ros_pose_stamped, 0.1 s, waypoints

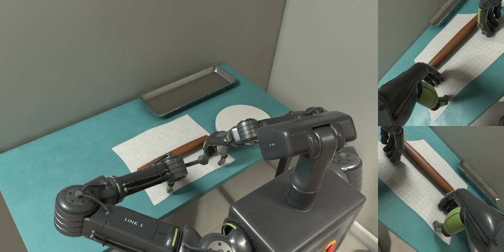R 419 -101 14, 1 0 -100, 98 20 1, 35, tips 15 22 124, 21 72 125, 4 72 125, -12 73 122, -28 75 110. L 418 102 15, 1 -1 -100, -98 19 -1, 35, tips 14 -22 124, 21 -72 125, 4 -72 125, -13 -73 121, -27 -75 110. Base. Camera -240 507 974, 59 -44 -67, -57 -82 3
right_pose: {position: {x: 0.4186, y: -0.1007, z: 0.0144}, orientation: {x: 0.632, y: 0.775, z: 0.004, w: 0.001}}
right_gripper: {position: 0.0354}
right_thumb: {thumb_x: 0.0146, thumb_y: 0.0217, thumb_z: 0.1237}
right_index: {index_x: 0.0209, index_y: 0.0724, index_z: 0.1252}
right_middle: {middle_x: 0.0041, middle_y: 0.0718, middle_z: 0.1250}
right_ring: {ring_x: -0.0124, ring_y: 0.0730, ring_z: 0.1218}
right_little: {little_x: -0.0276, little_y: 0.0755, little_z: 0.1096}
left_pose: {position: {x: 0.4178, y: 0.1024, z: 0.0145}, orientation: {x: 0.636, y: -0.771, z: 0.005, w: 0.000}}
left_gripper: {position: 0.0353}
left_thumb: {thumb_x: 0.0143, thumb_y: -0.0218, thumb_z: 0.1239}
left_index: {index_x: 0.0208, index_y: -0.0721, index_z: 0.1253}
left_middle: {middle_x: 0.0039, middle_y: -0.0722, middle_z: 0.1250}
left_ring: {ring_x: -0.0127, ring_y: -0.0728, ring_z: 0.1214}
left_little: {little_x: -0.0275, little_y: -0.0746, little_z: 0.1095}
base: {forward: 0.0000, left: 0.0000, turn_left: 0.000}

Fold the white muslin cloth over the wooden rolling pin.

right_pose: {position: {x: 0.4210, y: -0.1005, z: 0.0088}, orientation: {x: 0.634, y: 0.774, z: 0.000, w: -0.003}}
right_gripper: {position: 0.0000}
right_thumb: {thumb_x: 0.0182, thumb_y: 0.0552, thumb_z: 0.1121}
right_index: {index_x: 0.0199, index_y: 0.0540, index_z: 0.1202}
right_middle: {middle_x: 0.0041, middle_y: 0.0621, middle_z: 0.1220}
right_ring: {ring_x: -0.0124, ring_y: 0.0670, ring_z: 0.1218}
right_little: {little_x: -0.0276, little_y: 0.0695, little_z: 0.1097}
left_pose: {position: {x: 0.4194, y: 0.1028, z: 0.0089}, orientation: {x: 0.637, y: -0.771, z: 0.001, w: 0.003}}
left_gripper: {position: 0.0000}
left_thumb: {thumb_x: 0.0183, thumb_y: -0.0532, thumb_z: 0.1141}
left_index: {index_x: 0.0208, index_y: -0.0550, index_z: 0.1214}
left_middle: {middle_x: 0.0039, middle_y: -0.0633, middle_z: 0.1230}
left_ring: {ring_x: -0.0126, ring_y: -0.0668, ring_z: 0.1214}
left_little: {little_x: -0.0275, little_y: -0.0686, little_z: 0.1095}
base: {forward: 0.0000, left: 0.0001, turn_left: 0.000}
